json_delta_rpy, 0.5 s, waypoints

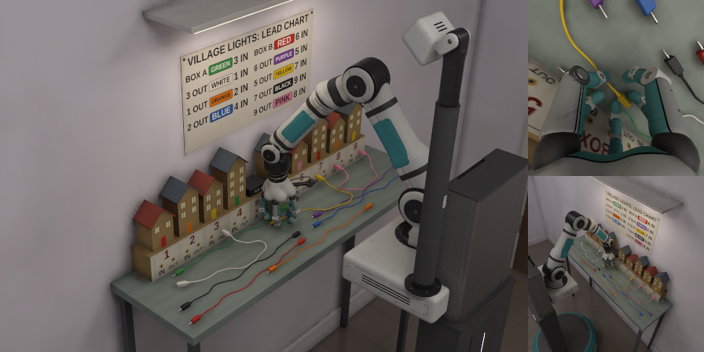R 543 20 879, -2 -12 -99, 15 98 -12, 41, tips 0 -29 147, 27 -9 147, 17 23 147, -17 23 147, -26 -9 147. Base. Camera -800 1597 2229, 58 -64 -50, -74 -67 1

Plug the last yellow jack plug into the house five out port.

{"arm": {"position": {"x": -2.3, "y": -1.9, "z": 0.7}, "rotation": {"roll": -0.1, "pitch": 0.1, "yaw": 9.4}, "grip": 0.17, "thumb": {"thumb_x": 0.0, "thumb_y": 9.4, "thumb_z": 0.0}, "index": {"index_x": -8.7, "index_y": 2.6, "index_z": 0.0}, "middle": {"middle_x": -5.2, "middle_y": -6.7, "middle_z": 0.0}, "ring": {"ring_x": 5.1, "ring_y": -6.6, "ring_z": 0.1}, "little": {"little_x": 7.9, "little_y": 3.4, "little_z": 0.0}}}
